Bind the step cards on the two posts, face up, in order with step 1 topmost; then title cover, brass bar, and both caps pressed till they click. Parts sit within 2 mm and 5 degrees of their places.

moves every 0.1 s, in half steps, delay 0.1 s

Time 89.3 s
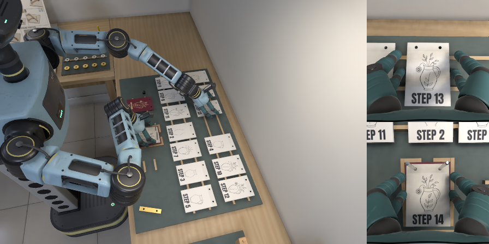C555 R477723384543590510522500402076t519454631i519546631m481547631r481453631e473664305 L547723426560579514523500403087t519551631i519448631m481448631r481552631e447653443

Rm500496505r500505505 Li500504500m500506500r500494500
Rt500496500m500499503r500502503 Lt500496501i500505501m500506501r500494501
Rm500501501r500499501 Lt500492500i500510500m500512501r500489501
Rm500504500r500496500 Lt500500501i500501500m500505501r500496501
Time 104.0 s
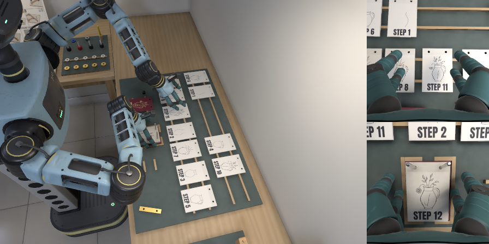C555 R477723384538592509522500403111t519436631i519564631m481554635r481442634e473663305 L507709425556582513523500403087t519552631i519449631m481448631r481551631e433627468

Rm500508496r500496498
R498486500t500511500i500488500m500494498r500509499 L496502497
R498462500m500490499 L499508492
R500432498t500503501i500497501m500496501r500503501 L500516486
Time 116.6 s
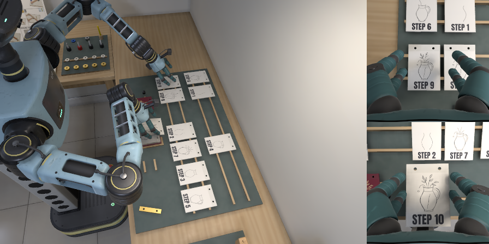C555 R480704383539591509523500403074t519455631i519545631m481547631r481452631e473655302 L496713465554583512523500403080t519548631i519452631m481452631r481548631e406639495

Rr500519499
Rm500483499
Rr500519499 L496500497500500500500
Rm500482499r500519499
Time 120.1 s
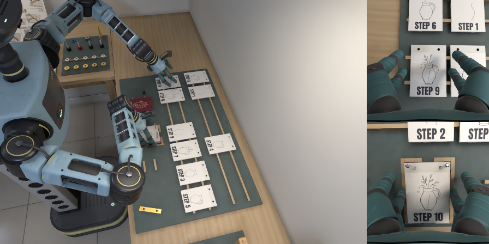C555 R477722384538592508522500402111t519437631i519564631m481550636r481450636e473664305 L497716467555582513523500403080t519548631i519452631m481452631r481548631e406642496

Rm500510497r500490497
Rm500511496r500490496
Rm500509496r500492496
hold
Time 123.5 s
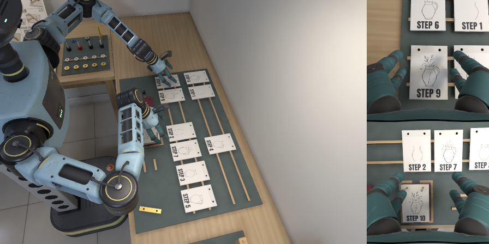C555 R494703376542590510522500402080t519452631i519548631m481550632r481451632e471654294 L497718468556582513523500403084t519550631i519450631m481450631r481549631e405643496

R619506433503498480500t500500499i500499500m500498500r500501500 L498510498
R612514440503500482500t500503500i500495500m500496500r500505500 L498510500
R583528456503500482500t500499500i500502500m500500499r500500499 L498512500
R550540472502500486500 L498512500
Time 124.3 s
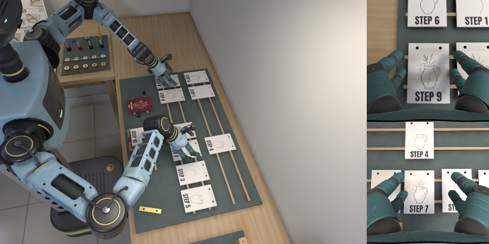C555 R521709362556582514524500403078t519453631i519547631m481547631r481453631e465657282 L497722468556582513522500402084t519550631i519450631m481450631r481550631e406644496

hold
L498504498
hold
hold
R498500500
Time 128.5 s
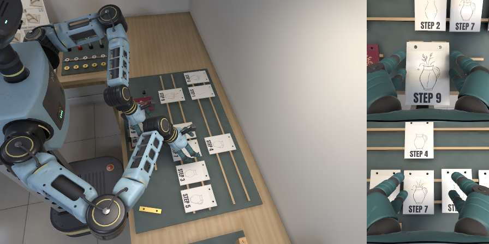C555 R521709361556582514524500403078t519453631i519547631m481548631r481453631e465658282 L478707384538592509523500403074t519545631i519455631m481452631r481547631e444635451

L497500504
Lm500519500
Lr500482500
L498498502m500520500
Lr500481500
hold
L498500502m500520499r500480500
L496512501m500521499
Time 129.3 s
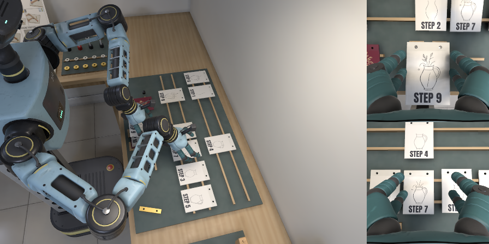C555 R521709361556582514524500403078t519453631i519547631m481548631r481453631e465658282 L477707384538592509523500403074t519545631i519455631m481453631r481548631e444635451

L496534501r500479500
L496552501
L498560502m500522499r500478500
L498556502r500478499
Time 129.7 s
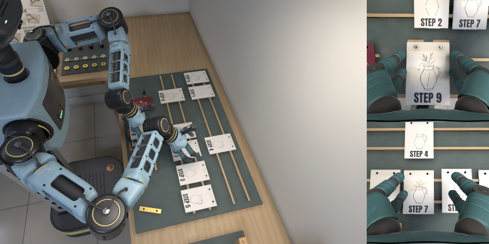C555 R521709361556582514524500403078t519453631i519547631m481548631r481453631e465658282 L477713384538592509523500403074t519545631i519455631m481453631r481548631e444637450

L498548502r500477499
L498534502m500523499
L498520502r500476499
hold
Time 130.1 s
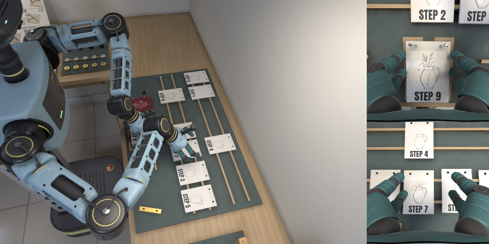C555 R521709361556582514524500403078t519453631i519547631m481548631r481453631e465658282 L477720384538592509523501403074t519545631i519455631m481453631r481548631e445642449

hold
Lm500524498r500475498
hold
Lt500506500i500494500m500519500r500480500
Lt500518501i500482500m500505505r500494505
Li500482500m500502505r500498505
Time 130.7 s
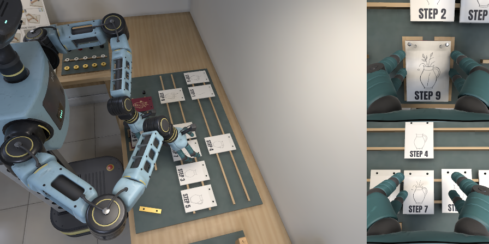C555 R521709361556582514524500403078t519453631i519547631m481548631r481453631e465658282 L477721384538592509523500403079t519548631i519453631m481453631r481547631e445642449

Lt500512500m500499505r500501505
Lm500497502r500503502
Lm500494500r500506500
Lm500491498r500509498
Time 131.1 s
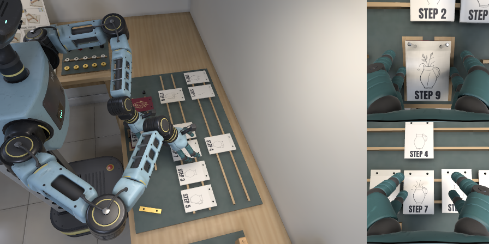C555 R521709361556582514524500403078t519453631i519547631m481548631r481453631e465658282 L477721384538592509523500403110t519563631i519437631m481450636r481550636e445642449

Lm500489496r500511496
Lm500490496r500510496
hold
hold
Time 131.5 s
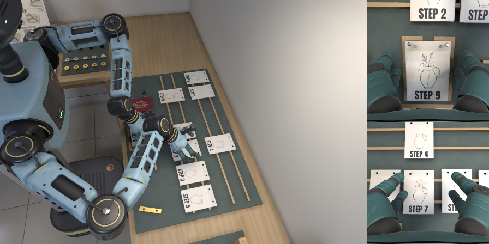C555 R521709361556582514524500403078t519453631i519547631m481548631r481453631e465658282 L477721384538592509523500403111t519563631i519436631m481439632r481561632e445642449

L498476502t500489500i500511500m500509499r500491499
L498452502t500498501i500504502m500503501r500497501e495472507
L499422506t500495501i500510502m500509502r500491502e489456516
L505410517t500498499i500503499m500503499r500497499e483452526
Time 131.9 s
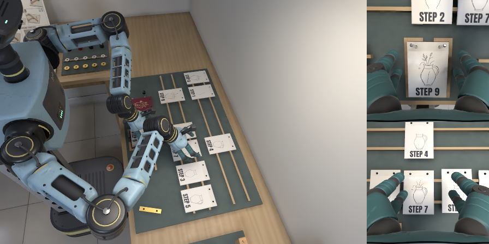C555 R521709361556582514524500403078t519453631i519547631m481548631r481453631e465658282 L477717384538592509523500403100t519558632i519442632m481442632r481558632e445640450

L516418545t500498499i500501499m500501499r500499499
L532436575t500499498i500500498m500500498r500500498
L541464603501500496500t500497499i500502499m500502499r500498499
L547484616501500492500t500497501i500504501m500504501r500496501
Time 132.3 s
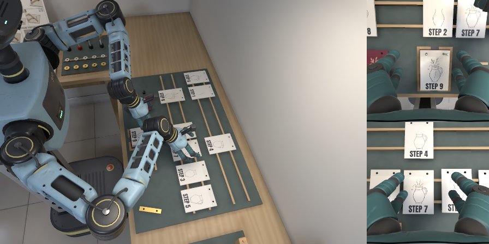C555 R521709361556582514524500403078t519453631i519547631m481548631r481453631e465658282 L481704392538592509523500403095t519556631i519445632m481444631r481556631e441633456

L550496622502500490500t500497500i500502500m500503500r500497500
L549502624504498489500t500496501i500504501m500505501r500495501
L549504624504498487500t500501499i500498499m500499499r500501499
L548510622504498487500t500497500i500505500m500505500r500495500e450510564
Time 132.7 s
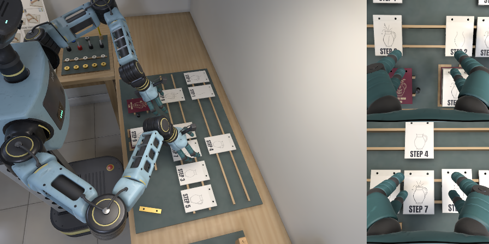C555 R521709361556582514524500403078t519453631i519547631m481548631r481453631e465658282 L490703412543590510523500403087t519551631i519448632m481449632r481551632e434633471

L548518620504500487500t500501499i500499499m500499499r500501499e454512555
L547528618504500487500
L544540611504500487500t500501500
L537550600504500487500
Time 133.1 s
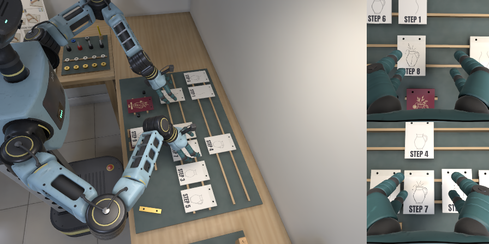C555 R521709362556582514524500403078t519453631i519547631m481548631r481453631e465658282 L498706432550586511523500403088t519552631i519448631m481449631r481551631e425635481

L526554572504500489500m500499500r500501500
L513552541504500490500
L504536515
L500518502501500496500
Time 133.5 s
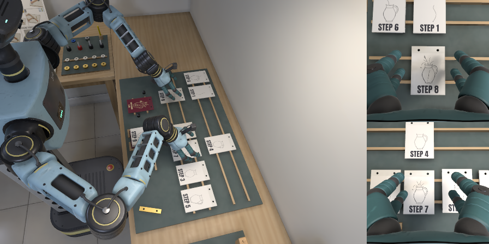C555 R521709362556582514524500403078t519453631i519547631m481548631r481453631e465658282 L503715444555583513523500403088t519552631i519448631m481448631r481552631e421641486

hold
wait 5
L498500498
hold
hold
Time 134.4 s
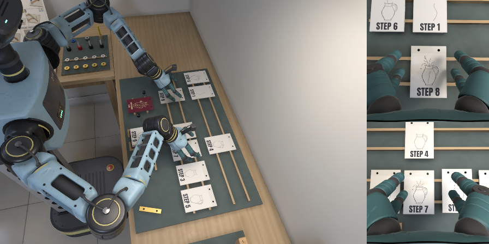C555 R521709362556582514524500403078t519453631i519547631m481548631r481453631e465658282 L503716444556582513523500403088t519552631i519448631m481448631r481552631e421642486

L498498500
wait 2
L498514500
L500530498
L500542498
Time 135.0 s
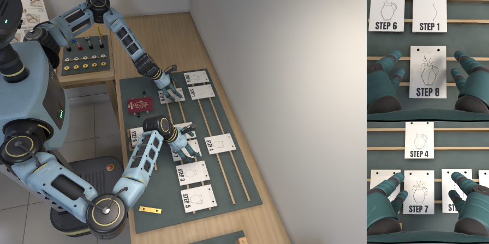C555 R521709362556582514524500403078t519453631i519547631m481548631r481453631e465658282 L503718444556582513523500403088t519552631i519448631m481448631r481552631e422643486

L500540498
L498528500
hold
hold
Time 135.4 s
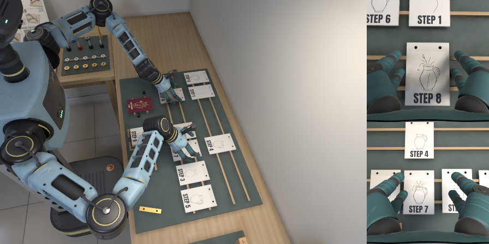C555 R521709362556582514524500403078t519453631i519547631m481548631r481453631e465658282 L504724444556582513523500403088t519552631i519448631m481448631r481552631e423646485

L496502499500498500500
hold
hold
L498502500500500500500
Lt500495500i500505500m500506500r500494500
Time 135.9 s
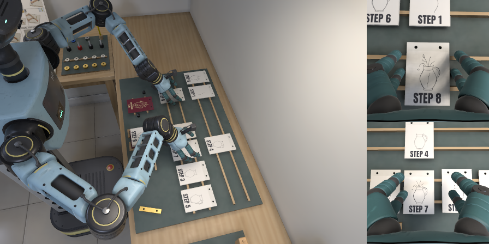C555 R521709362556582514524500403078t519453631i519547631m481548631r481453631e465658282 L503724444556582513524500403088t519552631i519448631m481447631r481552631e423646485

hold
Lt500495500i500505500
Lt500499500i500502500m500503500r500498500
Lt500495500i500507500m500509501r500491501
Lt500492500i500513500m500515501r500486501
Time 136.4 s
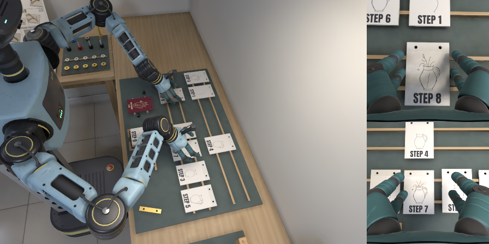C555 R521709362556582514524500403078t519453631i519547631m481548631r481453631e465658282 L503724444556582513523500403079t519547631i519452631m481450630r481550631e423646485

Lt500490500i500515500m500518501r500482501
Lt500502500i500498500m500504500r500496500
L498492500t500505500
L498472500m500504500r500496500
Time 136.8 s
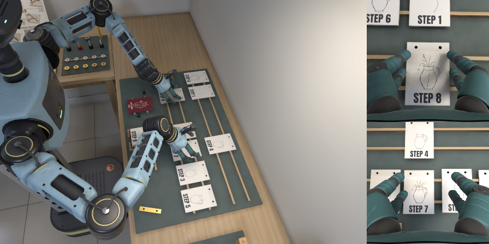C555 R521709361556582514524500403078t519453631i519547631m481548631r481453631e465658282 L503723444556582513523500403063t519541631i519462631m481452631r481548631e423646485

L494446489m500505500r500495500e493470503
L485424471m500506501r500494501e499460496
L471420442r500493501
L460430414499500504500m500507501
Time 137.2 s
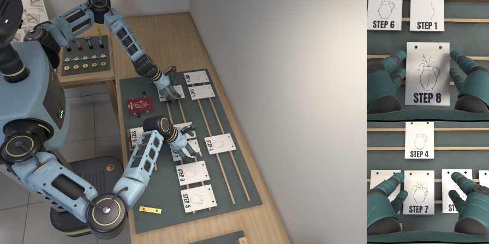C555 R521709362556582514524500403078t519453631i519547631m481548631r481453631e465658282 L502715441556582513524500403074t519545631i519455631m481452631r481548631e422642485

L452444392499500508500m500508500r500492500
L449456382498500512500
L446466377498500514500m500509500r500491500
L445476373495500515500m500509500e555480426
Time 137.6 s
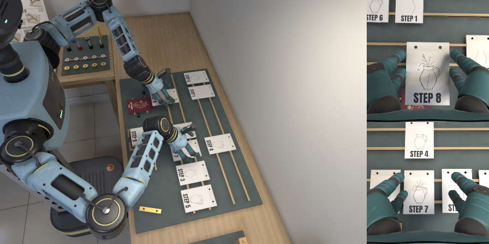C555 R521709362556582514524500403078t519453631i519547631m481548631r481453631e465658282 L495706424552584513524500403074t519545631i519455631m481452631r481548631e427637480

L445486373495500515500m500510500r500490500e554482422
L445494373495502515500
L445498375495502515500m500511500r500489500
L446500377495502515500m500512501
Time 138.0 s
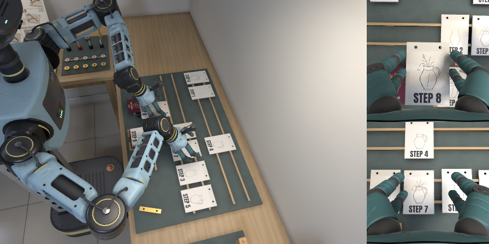C555 R521709361556582514524500403078t519453631i519547631m481548631r481453631e465658282 L486703402545589511523500403074t519545631i519455631m481452631r481548631e436634468

L453506394496500513500
L465518423m500513501r500488501
L477522455
L487516480r500487500
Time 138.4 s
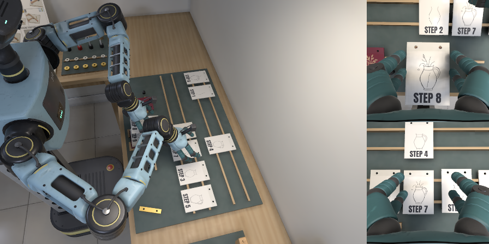C555 R521709361556582514524500403078t519453631i519547631m481548631r481453631e465658282 L478705385538592510523500403074t519545631i519455631m481452631r481548631e443635454

Lm500514500r500486500
hold
Lr500485500
Lm500515500
Lr500484500
Lm500516500
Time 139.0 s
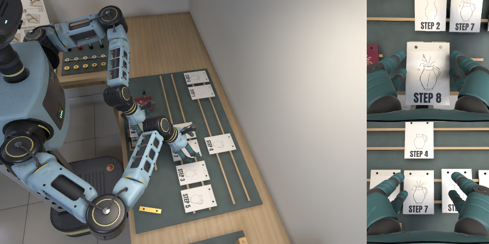C555 R521709361556582514524500403078t519453631i519547631m481548631r481453631e465658282 L478707384538592509523500403074t519545631i519455631m481453631r481548631e444636451

L497498504r500483500
hold
L497498504m500517500r500482500
Lm500517499
Lm500518499r500481499
hold
Lm500519499r500480499
L498500502
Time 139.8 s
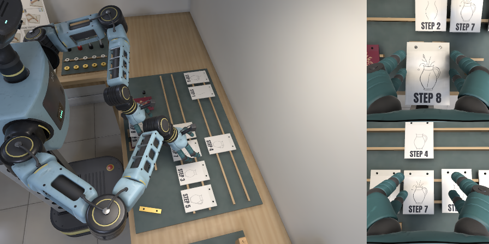C555 R521709361556582514524500403078t519453631i519547631m481548631r481453631e465658282 L478707384538592509523500403074t519545631i519455631m481452631r481547631e444636452

L498502502
L496506501m500520499r500480499
L496520501r500479499
L496536501m500521499
L498550502r500478499
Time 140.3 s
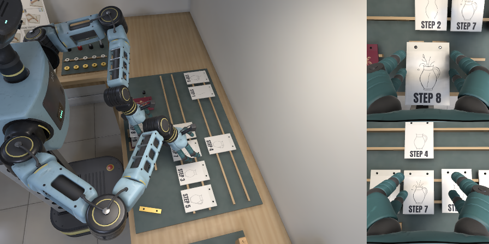C555 R521709361556582514524500403078t519453631i519547631m481548631r481453631e465658282 L477709384538592509523500403074t519545631i519455631m481453631r481547631e444637451

L498556502m500522499
L498552502
L498544502m500523499r500477499
L498528502
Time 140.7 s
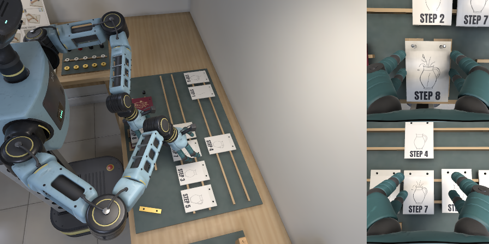C555 R521709361556582514524500403078t519453631i519547631m481548631r481453631e465658282 L477718384538592509523500403074t519545631i519455631m481453631r481547631e445641450

hold
Lm500524499r500476499
Lm500524498
Lm500525498
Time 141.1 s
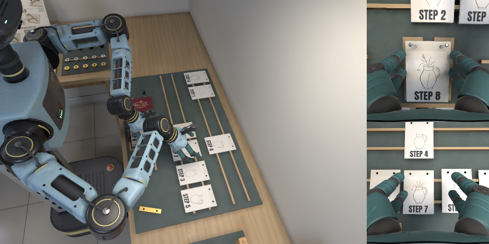C555 R521709361556582514524500403078t519453631i519547631m481548631r481453631e465658282 L477720384538592509523500403074t519545631i519455631m481453631r481547631e445643450

Lr500475498
Lt500512500i500487500m500512503r500487503
Lt500518500i500481500m500503505r500496505
Lt500517500m500500505r500500505
Lm500498504r500502504
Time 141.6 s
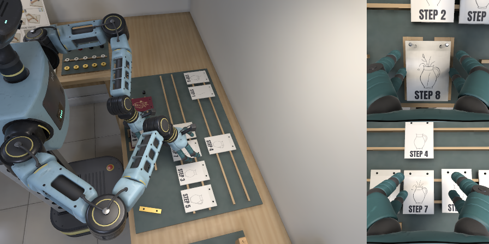C555 R521709361556582514524500403078t519453631i519547631m481548631r481453631e465658282 L477720384538592509523500403099t519558631i519443632m481452633r481548633e445643450

Lm500495502r500505502
L498500502500500500500m500493500r500507500
Lm500489497r500510497
Lm500490496r500510496
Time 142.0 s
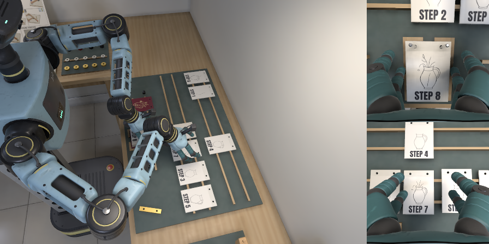C555 R521709361556582514524500403078t519453631i519547631m481548631r481453631e465658282 L477720384538592509523500403112t519564631i519436631m481446636r481554636e445643450

Lm500492496r500508496
Lm500495497
hold
hold
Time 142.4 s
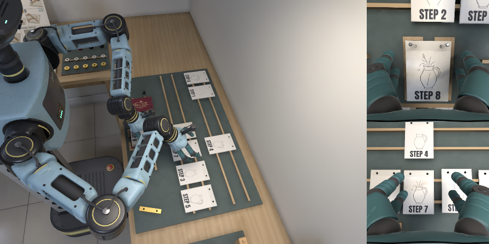C555 R521709361556582514524500403078t519453631i519547631m481548631r481453631e465658282 L477720384538592509523500403112t519564631i519436631m481437631r481563632e445643450

R497504506 L498474500t500488500i500512500m500510500r500490499
R496510511 L500448502m500512500
R493518519 L504418511t500489500i500511500r500490500
R492524523 L512406524t500499500i500504500m500504500
R492526523 L531420554t500499500i500502500m500502500r500497500
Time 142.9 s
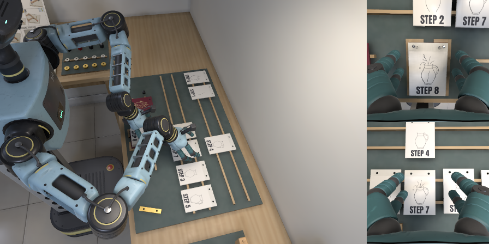C555 R521711363556582514524500403078t519453631i519547631m481548631r481453631e465658283 L478714384538592509523500403090t519553631i519447631m481447632r481554631e444640451

R492526523 L550446584t500497500i500504500m500504500r500496500
R492522521 L564474609t500498500i500501500m500501500r500499500
R495516517 L571490620t500498500i500506500m500505500r500495500
R496510510 L570498622500500498500t500501500i500499500m500499500r500501500e462504568
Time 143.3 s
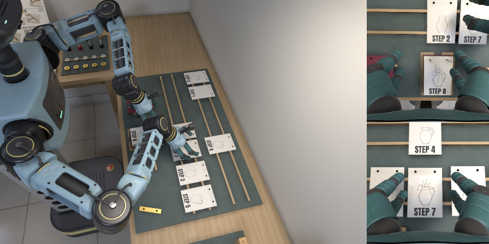C555 R520715366556582514524500403078t519453631i519547631m481548631r481453631e467661286 L485703396538592509523500403085t519551631i519450631m481450631r481550631e440635462

L570502622503500494500e463504559
L570502622503500492500
L570504622504500490500
L570508622502498488500
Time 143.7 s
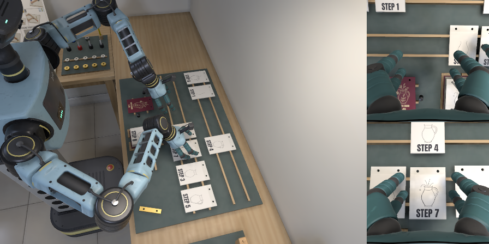C555 R520717368556582514524500403078t519453631i519547631m481548631r481453631e467661287 L497703416540591509523500403086t519551632i519450631m481449632r481551631e433636473

R498498502 L570512622504498489500
L571514620504498489500
L571516620504500489500
L571516620502500488500
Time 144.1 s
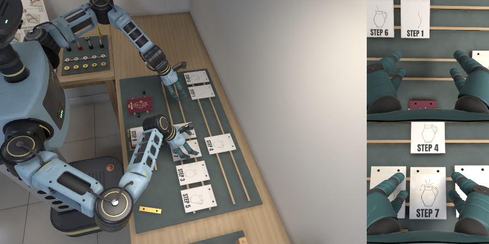C555 R520717368556582514524500403078t519453631i519547631m481548631r481453631e467661287 L510705437545589511523500403086t519551632i519449631m481449632r481551631e428639479

L569516619502500488500
L569516619502500488500
L569518618504500489500
L570520614504500489500
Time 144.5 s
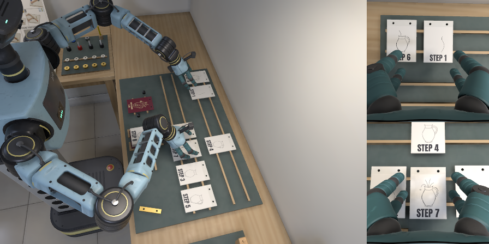C555 R520716368556582514524500403078t519453631i519547631m481548631r481453631e467661287 L522708457550586511523499403086t519551632i519449631m481449632r481551631e426644482

L563526604504500490500
L546534577504500490500
L526542547
L511532518501500494500
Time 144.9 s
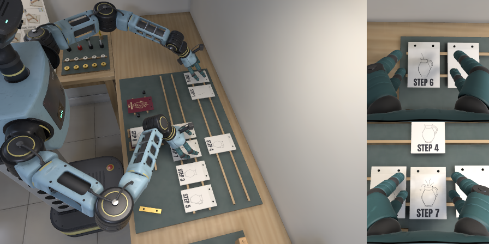C555 R520717368556582514524500403078t519453631i519547631m481548631r481453631e467661287 L533712476554583513523500403086t519551632i519449631m481449632r481551631e429649480

L503518505
hold
hold
hold
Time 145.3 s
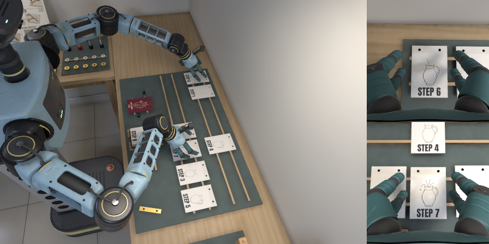C555 R520716368556582514524500403078t519453631i519547631m481548631r481453631e467661287 L535717478556582513523500403086t519551632i519449631m481449632r481551631e430652479

hold
hold
L499498496
L497498493
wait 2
